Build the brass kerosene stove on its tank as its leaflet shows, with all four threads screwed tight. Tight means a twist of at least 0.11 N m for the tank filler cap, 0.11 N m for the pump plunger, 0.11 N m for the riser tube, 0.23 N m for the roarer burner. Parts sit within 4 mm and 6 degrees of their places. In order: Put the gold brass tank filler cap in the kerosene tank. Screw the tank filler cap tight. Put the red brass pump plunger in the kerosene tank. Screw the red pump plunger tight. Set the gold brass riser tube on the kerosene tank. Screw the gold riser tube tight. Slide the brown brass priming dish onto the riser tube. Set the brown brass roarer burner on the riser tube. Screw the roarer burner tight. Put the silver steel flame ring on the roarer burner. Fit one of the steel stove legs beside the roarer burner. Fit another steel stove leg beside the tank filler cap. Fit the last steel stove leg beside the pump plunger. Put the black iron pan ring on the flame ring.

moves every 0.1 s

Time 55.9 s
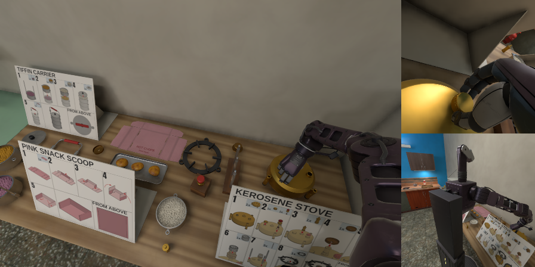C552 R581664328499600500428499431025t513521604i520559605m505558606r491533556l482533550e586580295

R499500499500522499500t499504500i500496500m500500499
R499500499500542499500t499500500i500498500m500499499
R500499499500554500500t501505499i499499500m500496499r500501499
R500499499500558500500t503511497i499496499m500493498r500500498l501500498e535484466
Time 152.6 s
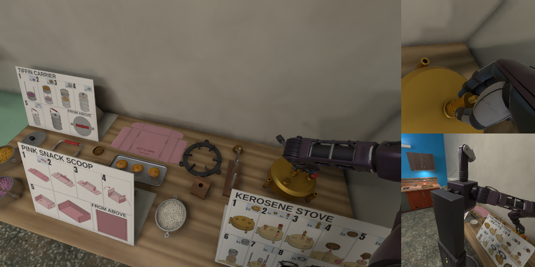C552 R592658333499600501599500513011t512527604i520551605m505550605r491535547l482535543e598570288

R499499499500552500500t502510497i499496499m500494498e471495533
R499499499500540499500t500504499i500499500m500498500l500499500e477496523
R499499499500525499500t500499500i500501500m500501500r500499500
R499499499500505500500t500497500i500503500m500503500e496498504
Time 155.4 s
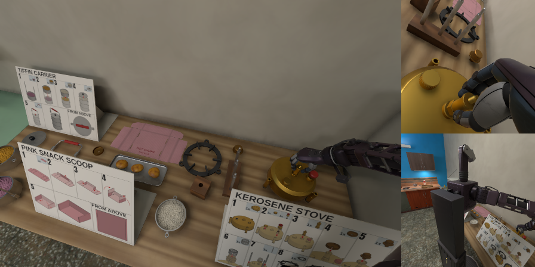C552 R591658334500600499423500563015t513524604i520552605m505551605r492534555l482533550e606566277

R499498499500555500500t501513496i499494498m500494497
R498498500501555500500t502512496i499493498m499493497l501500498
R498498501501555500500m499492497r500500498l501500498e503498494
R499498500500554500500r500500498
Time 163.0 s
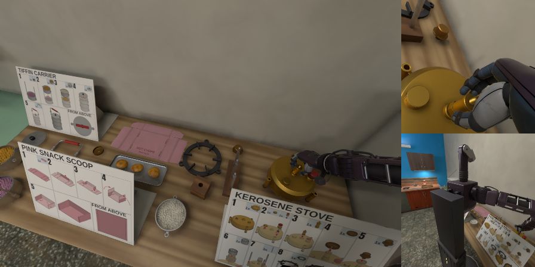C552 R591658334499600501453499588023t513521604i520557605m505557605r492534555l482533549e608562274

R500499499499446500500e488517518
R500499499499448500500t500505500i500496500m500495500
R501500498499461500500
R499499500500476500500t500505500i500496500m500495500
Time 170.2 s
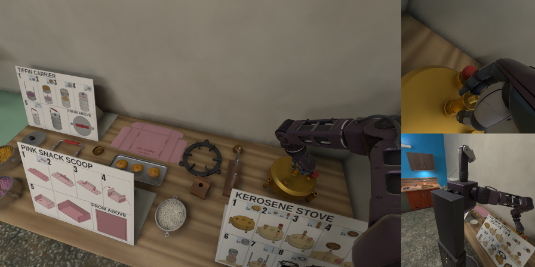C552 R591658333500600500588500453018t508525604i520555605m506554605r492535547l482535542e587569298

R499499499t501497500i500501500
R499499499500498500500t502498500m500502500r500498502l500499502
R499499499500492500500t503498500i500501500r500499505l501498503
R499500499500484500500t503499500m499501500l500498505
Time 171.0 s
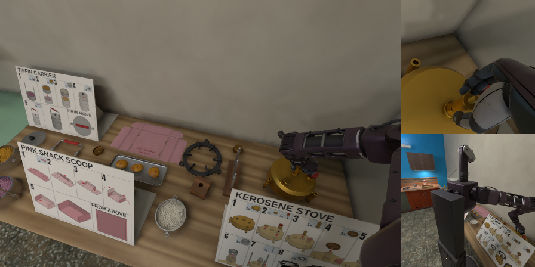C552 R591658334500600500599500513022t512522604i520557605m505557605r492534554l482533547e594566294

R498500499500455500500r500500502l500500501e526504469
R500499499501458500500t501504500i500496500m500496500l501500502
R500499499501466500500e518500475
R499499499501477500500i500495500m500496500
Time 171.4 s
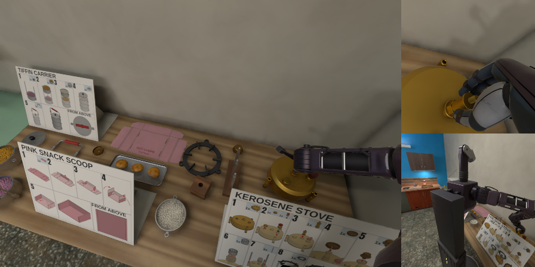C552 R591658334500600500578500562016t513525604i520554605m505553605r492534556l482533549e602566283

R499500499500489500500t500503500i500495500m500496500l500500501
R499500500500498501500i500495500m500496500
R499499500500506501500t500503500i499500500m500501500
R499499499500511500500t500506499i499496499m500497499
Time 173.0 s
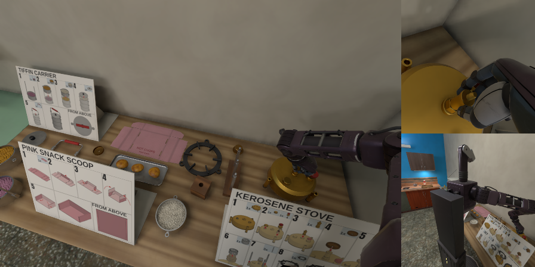C552 R591659333500600500599501487004t510531603i522553606m505542602r492534548l482534543e594570293

R501499503500512499500t503509497i496491497m501504502
Ri497491497l500501500
Rt504511496r499501499
R501499503501500500500t504513495i498490497m500503501
Rt504515495i497489497m500502501
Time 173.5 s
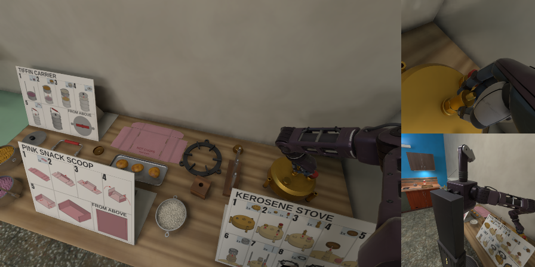C552 R591659333500600500598500480004t509531603i522553606m505543602r491536547l482535543e592570295

R499500501500500500500t504516494m500501501r500501500
Rt505517493i497487496m500499500
Ri497486496m500498500
R500500500
R499500500500500500500
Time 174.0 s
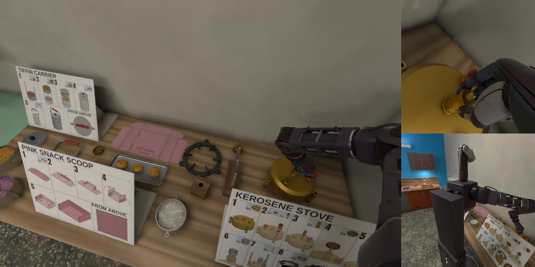C552 R591659333500600500598500479003t510532603i523553607m504543603r492536547l482535543e592570294

R499500500
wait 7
Rt503509497i498493498m500499500
Rt500501500i500499500m500499500
Rt500498500i500502500m500502500
Rt500496500i500504500m500504500
R499500500t501491500i500509499m500512501r500500501l500500501
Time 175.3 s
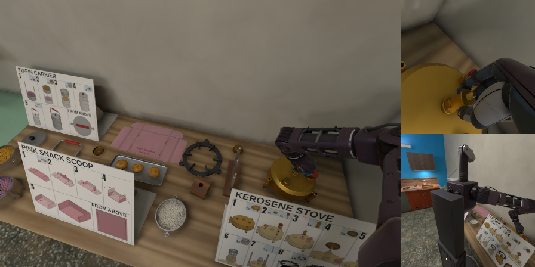C552 R591659333500600500598500479008t509530603i523556607m504544602r492536547l482535543e592570294

Rt502490501i498506498m500516502r500498503l500498502
Rt502493501i497502499m501516502r500497504l500499502
R499499499t502497501i498498499m501507501r500499505l500499504
Rm501501501r500500503l501499504
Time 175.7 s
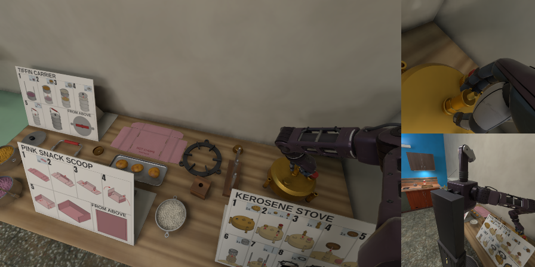C552 R591659333500600500598500479027t511521604i520560606m505561605r492534551l482534546e592570294

Rm500498501r500500503l500500503
Rt501500500i499499500
Rr500500502l500500501
hold
R500499500500497500500t500502500m500498499r500500501l501499501
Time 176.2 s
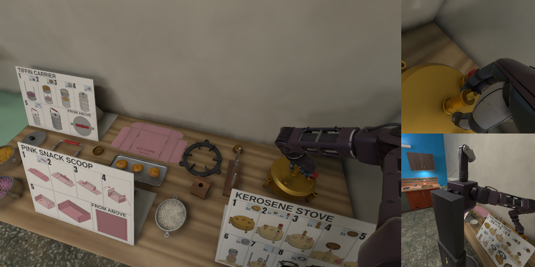C552 R591659333500600500598500479025t513521604i520558605m505559606r492534555l482533549e592570294

R501499501501490500500t501507499i500497500m500496499r500500499l501500500
R502499502501477500500t500502500i500499500m500498500r500500501l500500501
R501499501501462500500t500499500m500500501
R500499500501451500500m500501500r500500501
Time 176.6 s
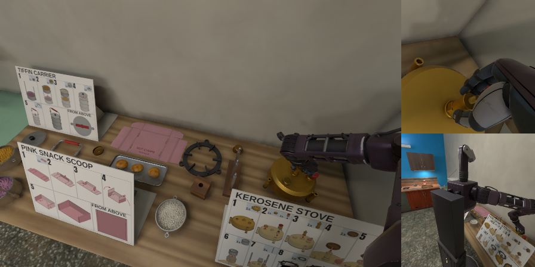C552 R591659334499600500598500519021t513523604i520557605m505556606r492534556l482533550e596568290

R499499498500448500500m500501500
R499499498500447500500e525497466
R499499499501446500500
R500499499501446500500
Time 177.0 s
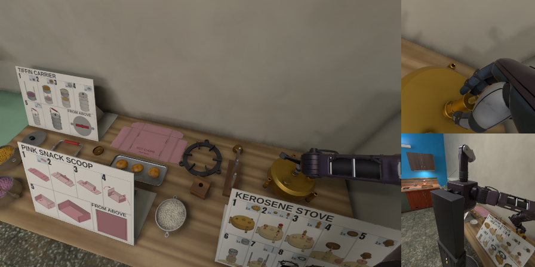C552 R591658334500600500558500581023t513522604i520557605m505557605r492534556l482533550e605566279

R499500499500446501500
R499499500500446501500
R500499500501446501500
R500499499501452500500t500504500i500495500m500495500
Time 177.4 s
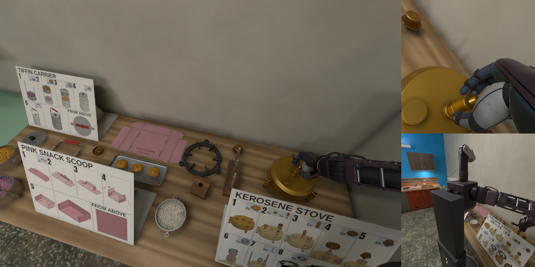C552 R591659334500600500487500599023t513522604i520557605m505557605r492534556l482533550e610563271

R500499499500466500500
R499499500500484501500t500504500i500495500m500495500
R499499500500501501500t500503500i500495500m500495500
R499499500500519500500t500503500
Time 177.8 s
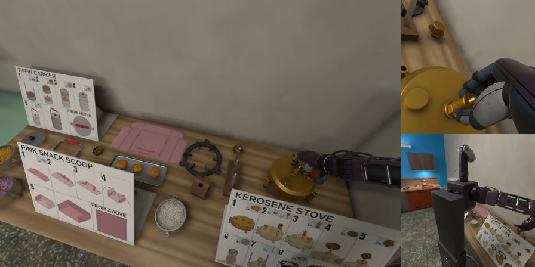C552 R591658333499600500471500596014t513525604i520551606m505552606r492534556l482533550e609562272

R499499500500536500500t500503499i500499499m500498499r500500499
R499499499500547500500t501509497i499497498m500496497r500500498l501500498
R500499499500551500500t502515495i499495498m500493496r500500497e496508506
R500499500500552499500t502513496
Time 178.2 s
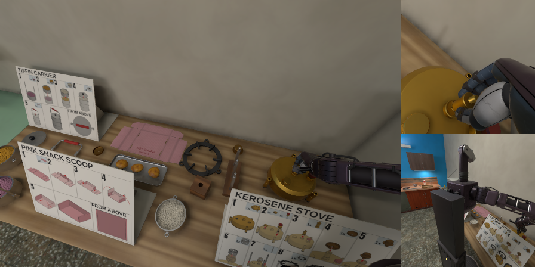C552 R591658334499600500535501594011t511527604i520551605m505551605r492534554l482533549e609565271

R499499500500552499500i499493498m499492496r500500498l501500498
R499499500500551499500t505513496m499493497r500500498
R499500500500551499500r500500498l500500498e481511527
R499499500499551499500t507512496r500500498l500500498
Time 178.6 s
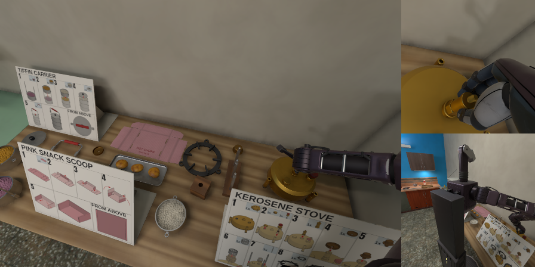C552 R592659333499600501588500547009t508528603i520551605m505548604r492534551l483533546e603570280

R498499500499551500500e477507529
R497500501500551500500t510512496i498492497m500498499r500500498l500500498e474500533
R497500502500551500500m500500501r500500498e471493535
R498498504500545499500t506506499i499495499m500501501r500500499e472493531
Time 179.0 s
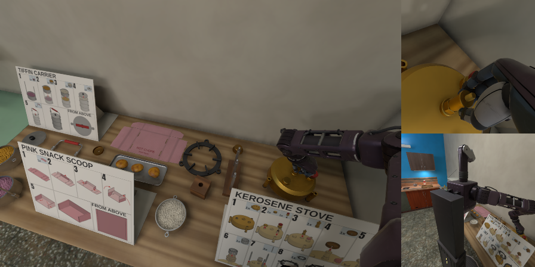C552 R591659333500600501597501477005t508531602i520551605m505546603r492534549l482533544e594570293

R499498504500534499500t500499500i500499500r500500501l500500501e479496521
R499498505500520500500t500496501i500502500m500502500e487498512
R500499504500509501500t502494501i500504500m500504500
Rt502495501i500504500m500504500
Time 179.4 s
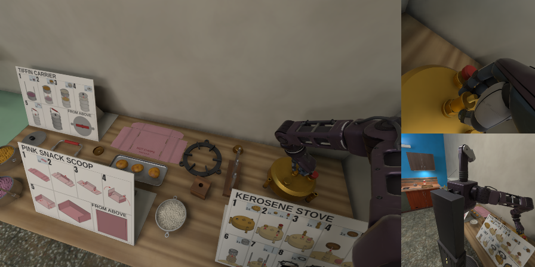C552 R592659333500600500588500453013t507526603i520554605m504549604r492534550l482533545e588569298

R499499501t501497500m500502499
Rm500501499
R499499500500496500500
R499499500500490500500
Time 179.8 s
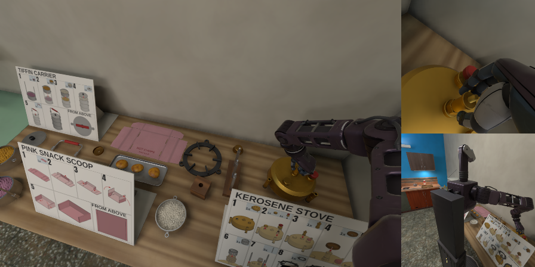C552 R591659333500600500590500456017t508525603i520556606m504551603r492534550l482533546e588569298

R500499499500479500500t500501500
R500499499501467500500
R499499499501459500500
R499500499500455500500
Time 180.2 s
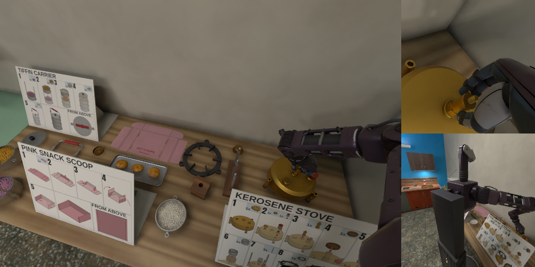C552 R591659334500600501600500503016t508525603i520556606m504552603r492534550l482533546e593567294

R499500499500455500500e523499475
R499500499500455500500e526504468
R499499499501461500500t505502502i500494500m501504503r500500505l500500505
R499499499501470500500e517502475
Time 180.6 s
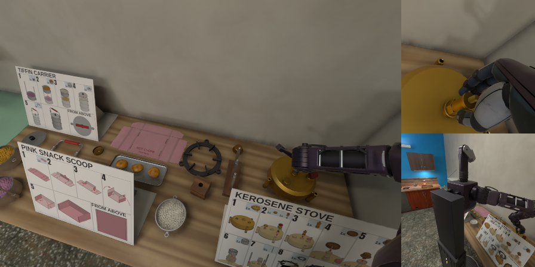C552 R591658334500600500581500558015t510526604i521554606m505553604r492533553l482533548e601566284

R499499500501482500500t504503501i499494500
Rt502505499i499496499m500498499l500500501
R499500500500502501500t502518493i498490496m500491496r500501499l500500498
R499500499500508500500t504528487i497485494m499486494r500500497
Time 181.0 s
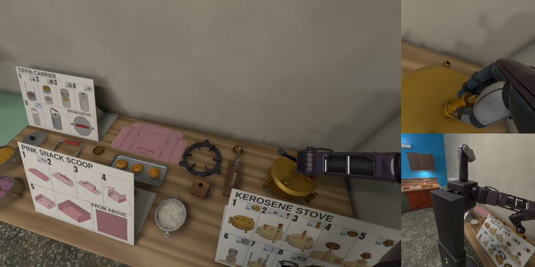C552 R591659333499600500576500565011t512528604i520551605m505552604r492534555l482533549e604567280

R499499500500513500500t504530485i497484493m499487494l501500498
R500499500500517500500t503525489i498486495m499489496r500500498l501501498
R500499499500519500500r500500498
R500499499500519499500t506525488m500489495r500500498l500500498
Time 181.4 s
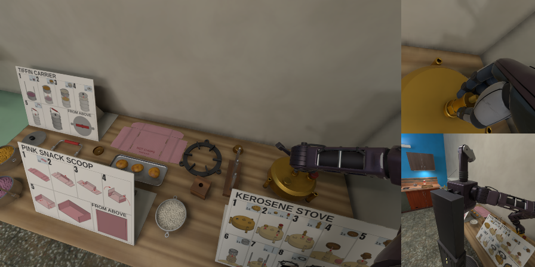C552 R591659333499600501589500545009t509529604i521549605m504551605r492534552l482534547e602569283

R500499499500519500500t506524489i497488495m500490495r500500498l500500498
R500499499500520500500t507520492i497491496m500492496r500500498e491501512
R500499499500520500500t508521492i496491496m500491496r500500498l500500498
R500499499500520500500t508519493m500492497r500500498
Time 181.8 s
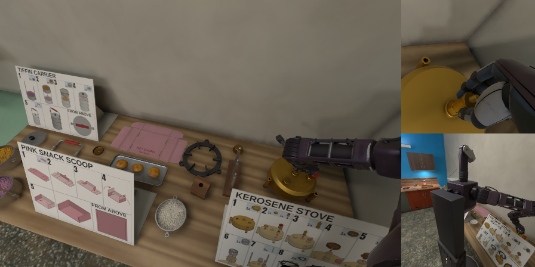C552 R591658333499600501598500519008t507529603i521549605m505552604r492534549l482534545e599569287

R500499499500516500500t509519493l500501498
R500499498499509499500t511521491i497490496m500491496r499501499
Rt512524490i497489496m500489495
Rt513523490
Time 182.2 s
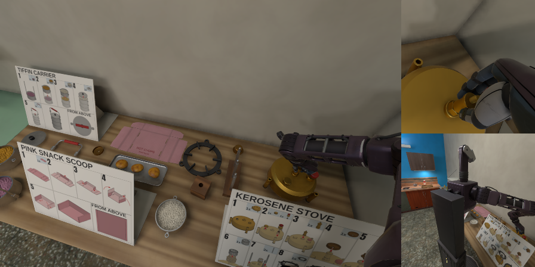C552 R591658333500600500600500507008t506529603i520549605m505552605r491534548l482535543e597571289

R500499498500500500500t513524490r500501499
R499499499t514524490
Rr500501499
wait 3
Rt514524489i497488495r500501500
hold
hold
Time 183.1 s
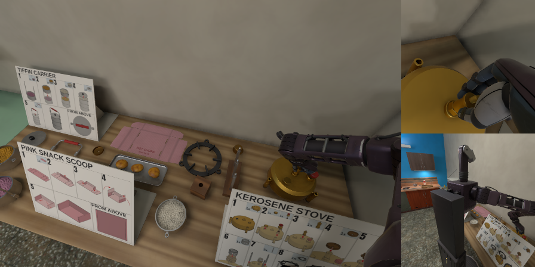C552 R591658334500600500600500508009t508529604i520549605m505552605r492536547l482535543e596571289

Rt511519493i498491496m500491496
Rt504506499i499497499m500497499
Rt500499500i500501500m500501500
Rt500497500i500503500m500503500
Rt500495500i500505500m500505500
Rt502492500i500508500m500508500r500498502l500500502
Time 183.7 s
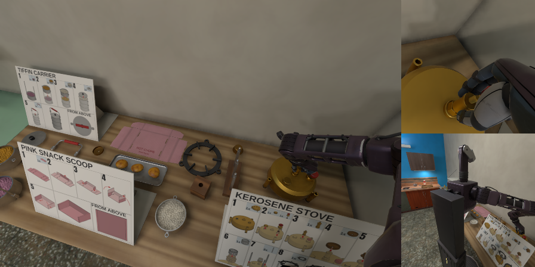C552 R591658334500600500600500507017t508525604i520553605m505556605r492536547l482535543e596571289

Rt504494500m500504500r500499503l500499503
Rt504497500i500504500m500501500r500498505l500498505
Rm500498500
Rl500500502
